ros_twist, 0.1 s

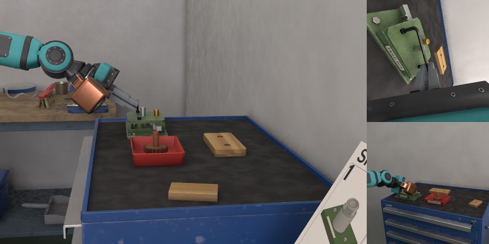R 675 -115 1042, 83 -24 -50, 49 -13 86, 4. Camera 493 -1311 1277, 25 94 -23, 97 -25 1

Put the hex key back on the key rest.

twist: {linear: {x: 0.001, y: 0.006, z: 0.034}, angular: {x: 0.00, y: 0.00, z: 0.00}}
gripper: {position: 0.000}
